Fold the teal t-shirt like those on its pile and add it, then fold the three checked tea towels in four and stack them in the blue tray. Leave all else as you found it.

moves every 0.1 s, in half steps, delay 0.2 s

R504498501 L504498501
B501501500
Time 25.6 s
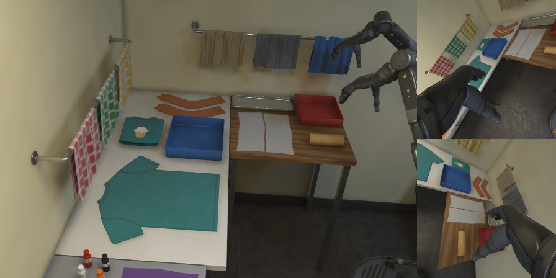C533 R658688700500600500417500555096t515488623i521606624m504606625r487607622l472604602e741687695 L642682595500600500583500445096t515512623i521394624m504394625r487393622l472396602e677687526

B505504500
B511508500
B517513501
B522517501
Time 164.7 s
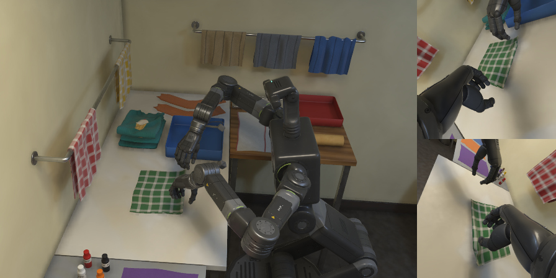C533 R493778626496600497449495414032t515523624i521571626m504571625r487571622l472573609e531736722 L490778573496600503571505430033t515477624i521430625m504429625r488429622l472427609e549741487

R538486436502464500500e467490447 L496486479498518498500
R539488432502466500500e466492441 L496488479498518498500
R544490429502466500500e466498435 L495490481498518500500
R547490425500464498500e467498429 L493490480498518500500
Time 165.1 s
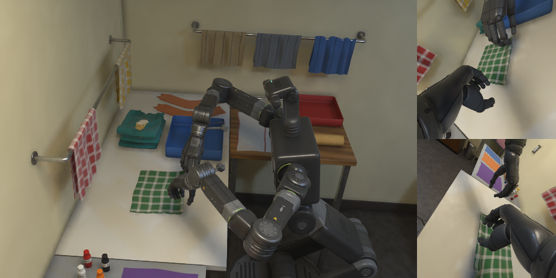C533 R500775613498600497474497403032t515523624i521571626m504571625r487571622l472573609e524735713 L489776568498600502560503420033t515477624i521430625m504429625r488429622l472427609e551742486

R549490422500464498500 L493490480498520500500
R550492420502466500500 L492490480498520498500
R552492416502466500500 L490492480498518498500
R552494418502468500500 L490494480498516500500
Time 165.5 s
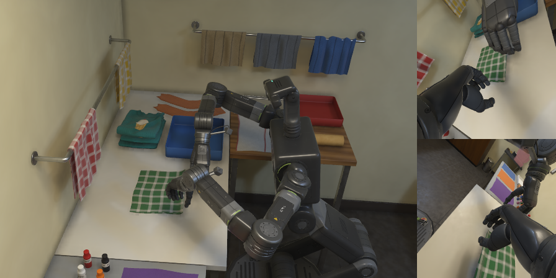C533 R508774598499600498499498400032t515523624i521571626m504571625r487571622l472573609e518734699 L488774564499600502550502413033t515477624i521430625m504429625r488429622l472427609e551742486

R549496424500472500500 L491494484498514500500
R545496431500474500500 L492494486498514500500
R537496444500478500500e494500434 L494496491500512500500
R530498457500484500500e498498447 L494498491500508500500
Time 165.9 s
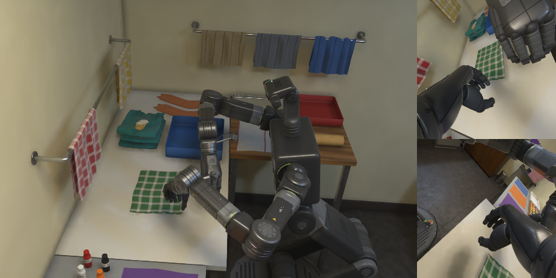C533 R518773581499600500521500402032t515523624i521571626m504571625r487571622l472573609e513735681 L485773559500600501539501408033t515477624i521430625m504429625r488429622l472427609e550742487

R519498475500490500500e500498467 L497498495498504500500
L500496500498502500500
hold
hold
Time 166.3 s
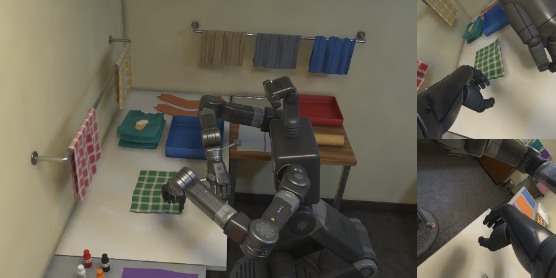C533 R524773571500600500533501406032t515523624i521571626m504571625r487571622l472573609e512735670 L484773557500600500533500406033t515477624i521430625m504429625r488429622l472427609e548742488

hold
B503500496
B510499484
B520499468
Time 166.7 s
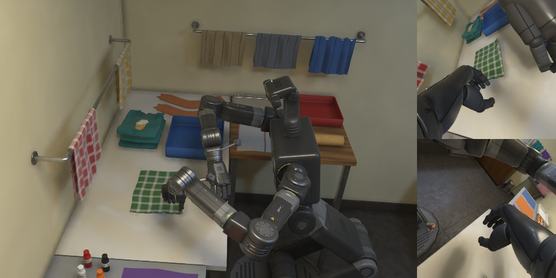C533 R524773572500600500533500406032t515523624i521571626m504571625r487571622l472573609e512735670 L484773557500600500533500406033t515477624i521430625m504429625r488429622l472427609e548742488

B530498451
B539496439
B544495431
B545495429
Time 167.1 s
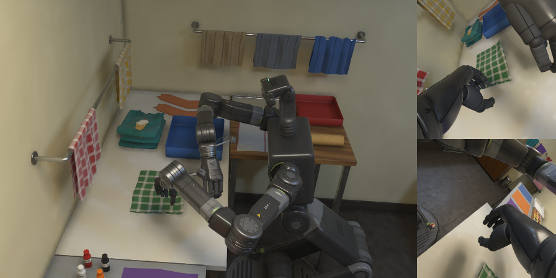C533 R515772579499600500525501403032t515523624i521571626m504571625r487571622l472573609e510735678 L474772568500600500525500403033t515477624i521430625m504429625r488429622l472427609e531742494

B543495430
B538496438
B531497450
B521498465
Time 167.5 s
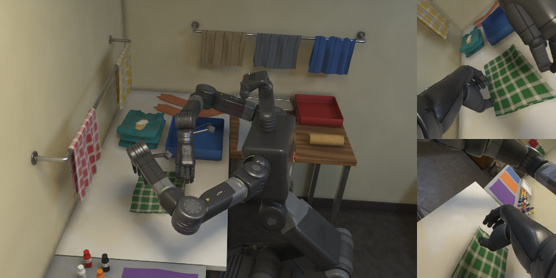C533 R490773601500600500506500400032t515523624i521571626m504571625r487571622l472573609e507735700 L448773599501600500505500400033t515477624i521430625m504429625r488429622l472427609e491742514

B510499482
hold
hold
hold
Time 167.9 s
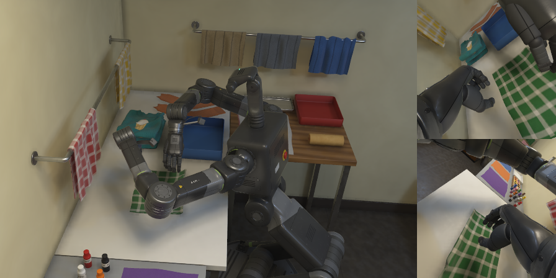C533 R480773615500600500495500400032t515523624i521571626m504571625r487571622l472573609e507735711 L438773617500600500495500400033t515477624i521430625m504429625r488429622l472427609e472742528

hold
hold
L502498502
hold
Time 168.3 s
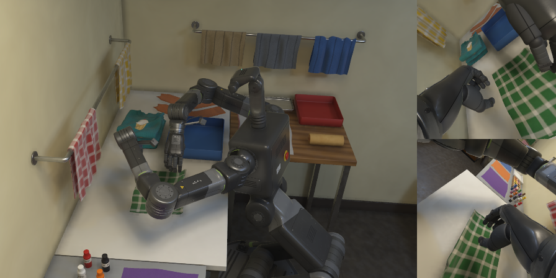C533 R481773614500600500495500400032t515523624i521571626m504571625r487571622l472573609e507735711 L439773616500600500495500400033t515477624i521430625m504429625r488429622l472427609e472742528

hold
hold
hold
R502516502t500496500i500504500m500504500r500504500l500504500 L508514501t500504500i500496500m500496500r500496500l500496500
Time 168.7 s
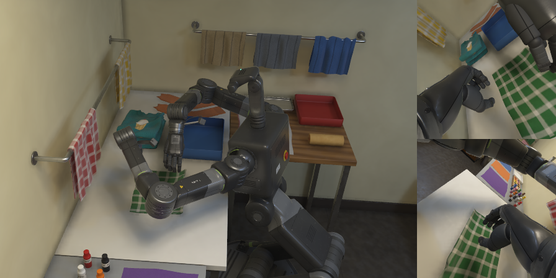C533 R481773615500600500495500400032t515523624i521571626m504571625r487571622l472573609e507735711 L438773617500600500495500400033t515477624i521430625m504429625r488429622l472427609e472742528

R502534502500498500500 L514534501500498500500
R503554505 L520554500t500503500
R503564505 L521564498500498500500
R503576505500498500500e497542506 L518574499500498500500
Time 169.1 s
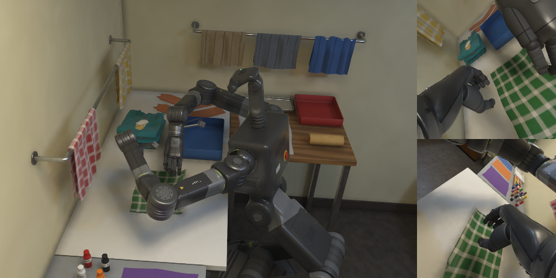C533 R481777615500600500496500400039t515520624i521574626m504574625r487574622l472576609e507737711 L440778617500600500496500400039t515480624i521426625m504426625r488425622l472424609e472743527

R502584502498496500500e497546504 L514584501500496500500
R502588502 L508588501
R502582500 L504582501
R504558501 L502558500
